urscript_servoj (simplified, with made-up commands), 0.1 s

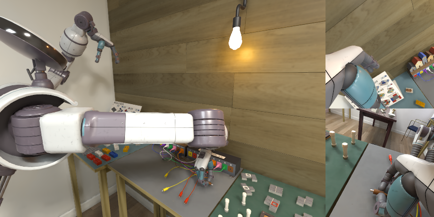R joints 114 46 -114 77 -74 104 41, 665 -428 7, -2 -27 -96, -99 11 -1, 0, tips 24 45 132, 28 69 135, 9 55 79. L joints 139 54 -55 111 92 -115 55, 544 251 647, 0 0 -100, -100 0 0, 119, tips 21 14 152, 30 -130 154, 6 -130 154. Torso joints 463. Base. Camera -18 -770 570, 71 67 -22, 69 -73 -2
right: servoj([1.9863, 0.8026, -1.9896, 1.3512, -1.2985, 1.8101, 0.7159])
right: rq_move(255)
right: set_thumb([0.024, 0.045, 0.132])
right: set_index([0.028, 0.069, 0.135])
right: set_middle([0.009, 0.055, 0.079])
left: servoj([2.4329, 0.9370, -0.9675, 1.9333, 1.5985, -2.0119, 0.9638])
left: rq_move(0)
left: set_thumb([0.021, 0.014, 0.152])
left: set_index([0.030, -0.130, 0.154])
left: set_middle([0.006, -0.130, 0.154])
set_torso([0.463])
set_base([0.000, 0.000, 0.0000])

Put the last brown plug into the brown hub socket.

right: servoj([2.0251, 0.8074, -2.0040, 1.4063, -1.3929, 1.8299, 0.6023])
right: set_thumb([0.025, 0.050, 0.130])
right: set_index([0.029, 0.063, 0.133])
right: set_middle([0.009, 0.056, 0.078])
left: servoj([2.4324, 0.9381, -0.9672, 1.9340, 1.5988, -2.0115, 0.9634])
set_base([0.000, 0.000, 0.0001])
